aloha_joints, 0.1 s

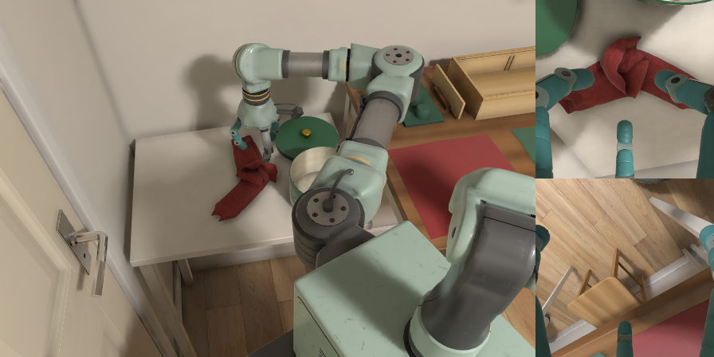R joints 88 4 -78 107 -133 127 148, 378 59 154, 0 0 -100, 0 100 0, 142, tips 0 -82 147, 71 41 147, -71 41 147. L joints 94 30 90 111 54 106 86, 146 627 109, 0 0 -100, -16 -99 0, 66, tips 0 40 146, 36 -21 147, -36 -20 147. Torso joints 296. Base. Camera -197 -73 884, 30 58 -75, 87 -50 -4
[1.637, 0.532, 1.569, 1.935, 0.950, 1.844, 1.502, 0.46, 0.000, 0.040, 0.146, 0.036, -0.021, 0.147, -0.036, -0.020, 0.147, 1.542, 0.076, -1.368, 1.874, -2.325, 2.213, 2.584, 1.00, 0.000, -0.082, 0.147, 0.071, 0.041, 0.147, -0.071, 0.041, 0.147, 0.296, 0.000, 0.000, 0.000]

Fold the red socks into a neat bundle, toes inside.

[1.614, 0.494, 1.622, 1.981, 1.003, 1.802, 1.400, 0.32, 0.000, 0.028, 0.146, 0.025, -0.015, 0.147, -0.025, -0.014, 0.147, 1.542, 0.077, -1.368, 1.874, -2.325, 2.212, 2.584, 1.00, 0.000, -0.082, 0.147, 0.071, 0.041, 0.147, -0.071, 0.041, 0.147, 0.296, 0.000, 0.000, 0.000]
